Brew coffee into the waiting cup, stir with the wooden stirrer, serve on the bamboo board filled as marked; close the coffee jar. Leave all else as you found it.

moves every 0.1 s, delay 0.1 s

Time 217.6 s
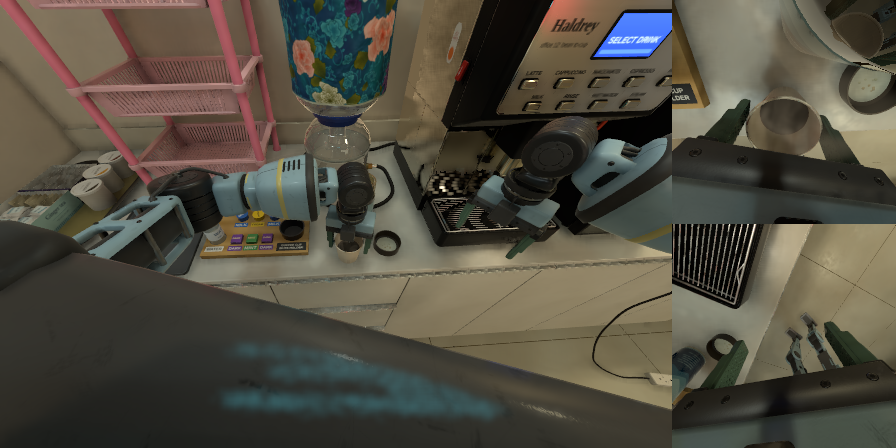C549 R582602323500600500565500424100e627557263 L509630339500600500598500478081e433574324 E515549

hold
L500500500500500500497
hold
L500500500500500500497
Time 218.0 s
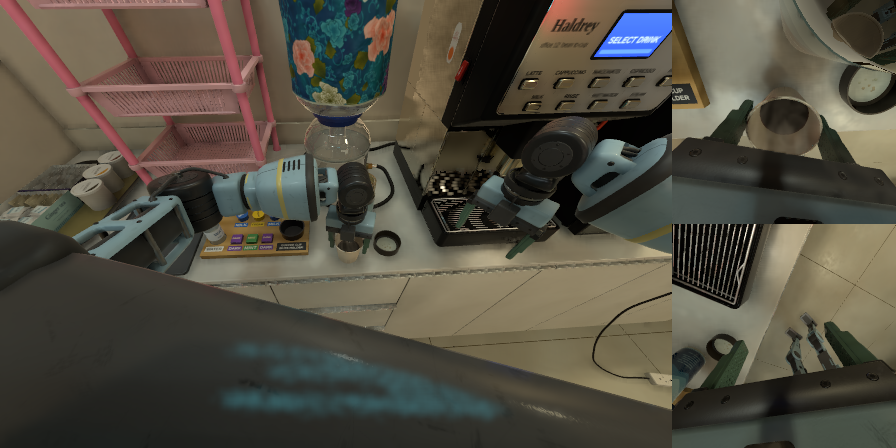C549 R582602323500600500565500424100e627557262 L509630339500600500598500478077e433574324 E515549

hold
L500500500500500500497
hold
L500500500500500500497
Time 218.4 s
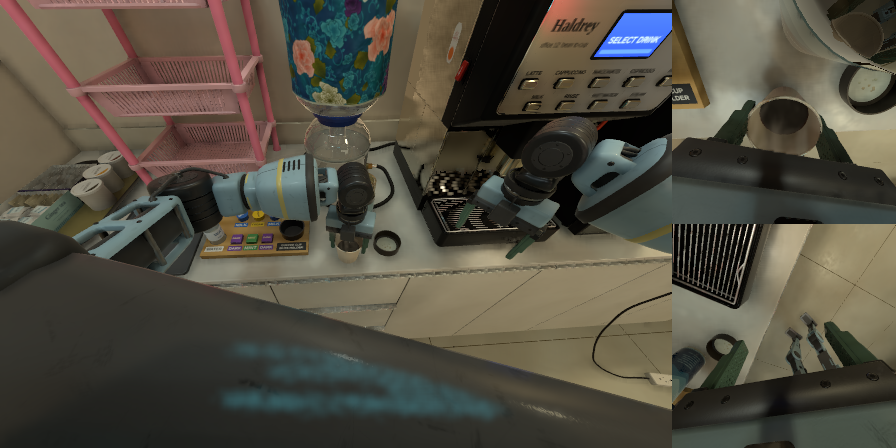C549 R582602323500600500565500424100e627557262 L509630339500600500598500478072e433574324 E515549

hold
hold
hold
L500499500500500500497
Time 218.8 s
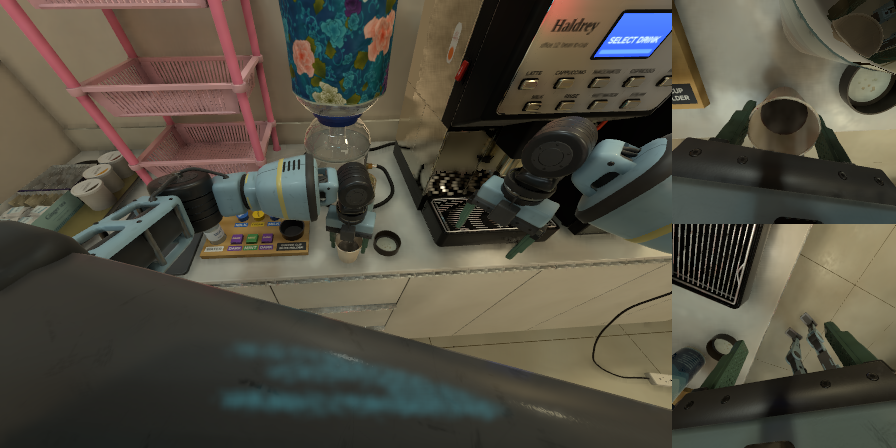C549 R582602323500600500565500424100e627557263 L509630339500600500598500478070e433574324 E515549

L500499500500500500496
L500497500500500500508
L500494500
L500485500500500500508
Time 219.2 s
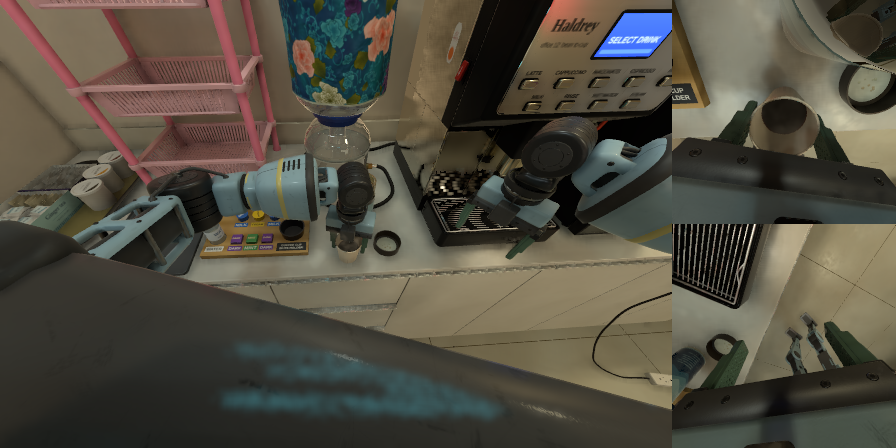C549 R581602323500600500565500424100e627557262 L509629339500600500598500478067e433574325 E515549

L499476501
L493470504
L485470506
L475474511
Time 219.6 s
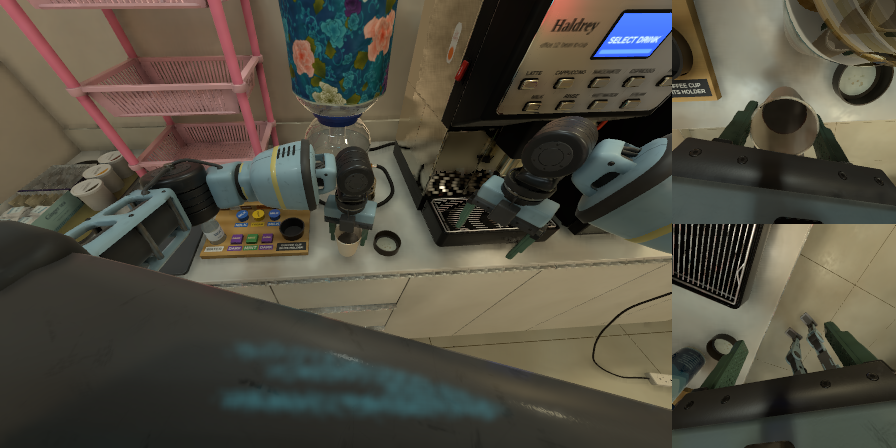C549 R581602323500600500565500424100e627557263 L505617340500600500598500478066e430568326 E515549

L468479514499499500508
L464484516e471487497
L463490517
L463497516
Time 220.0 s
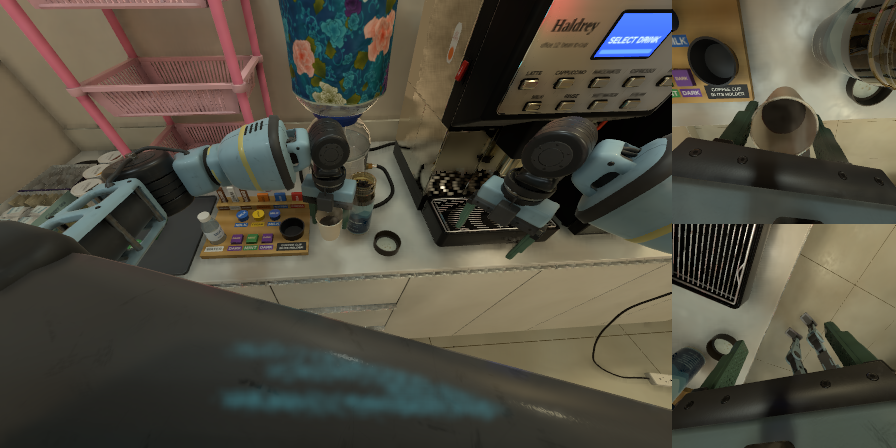C549 R582602323500600500565500424100e627557262 L492610346501600500598499479065e417564324 E515549

L462503516
L462508517500500501508
L464511516
L470512513
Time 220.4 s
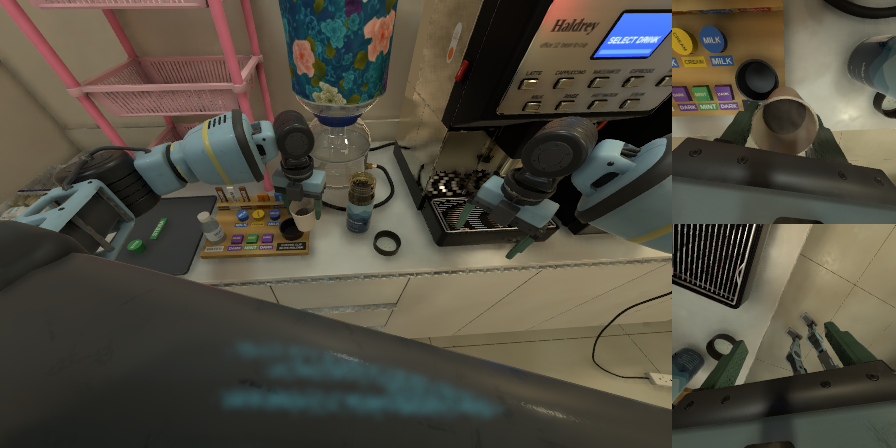C549 R582602323500600500565500424100e627557263 L476612354500600500598500479064e406564320 E515549

L477509510
L488505505
hold
L500500500
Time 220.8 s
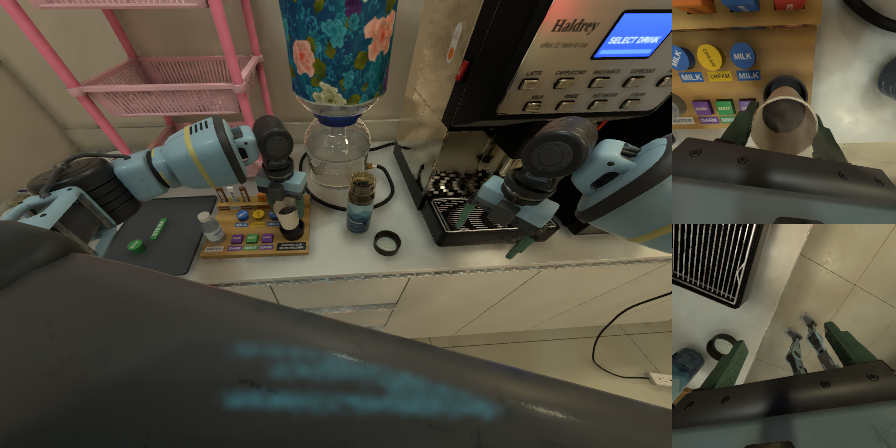C549 R582602323500600500565500424100e627557262 L468615357500600500598500479064e402565318 E515549

hold
L500501500500500500508
L501504500
L502509499500501500500
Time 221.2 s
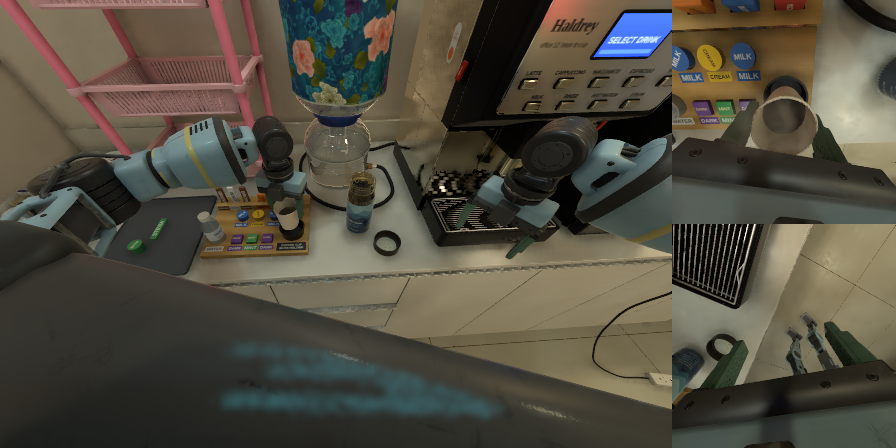C549 R582602323500600500565500424100e627557263 L468616357500600500598500479064e402565318 E515549

L502514499
L502516500
L501516500e501504500
L500515500e500503499
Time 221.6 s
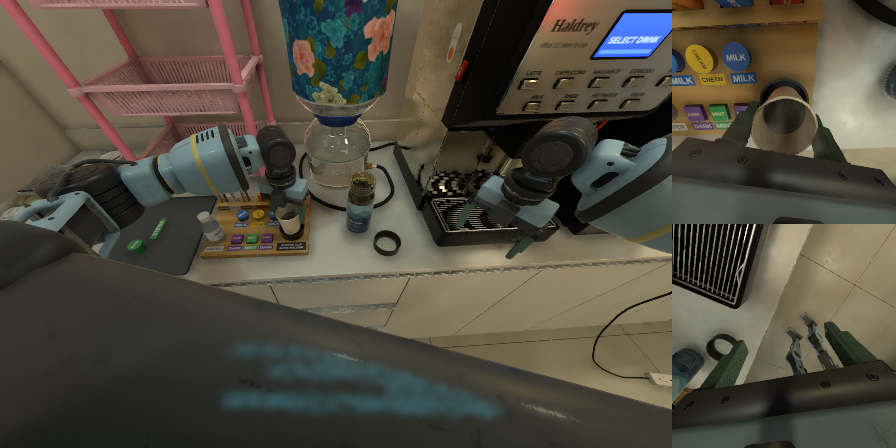C549 R582602323500600500565500424100e627557263 L468622357500600500598500478063e403568318 E515549

L500511500e500503499
L500508500
hold
L500501500
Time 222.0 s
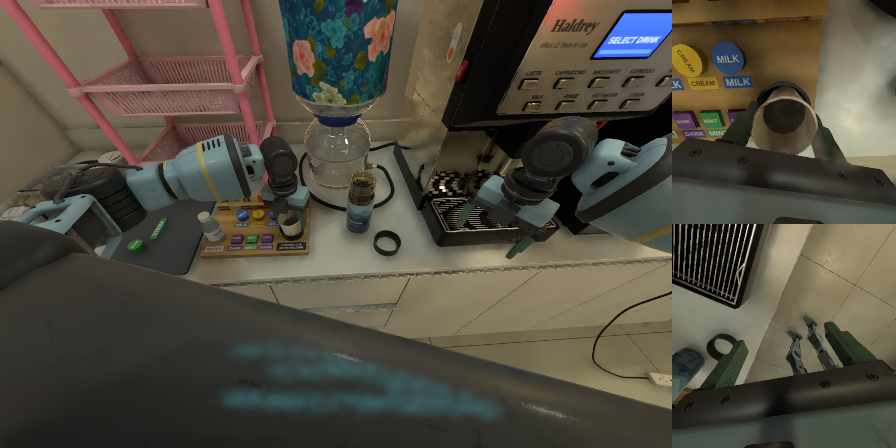C549 R582602323500600500565500424100e627557263 L468627357500600500598500478063e403569318 E515549

hold
hold
L500500499500500500529
hold
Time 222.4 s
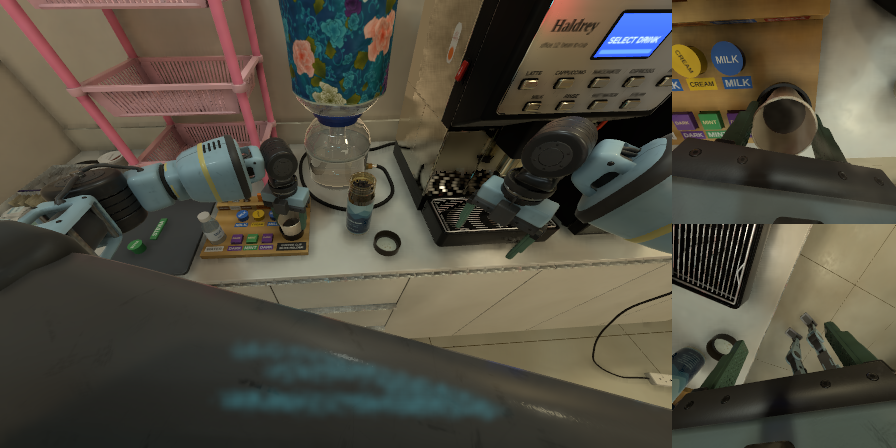C549 R582602323500600500565500424100e627557263 L468627357500600500598500478063e403569318 E515549

L500500500
hold
hold
hold
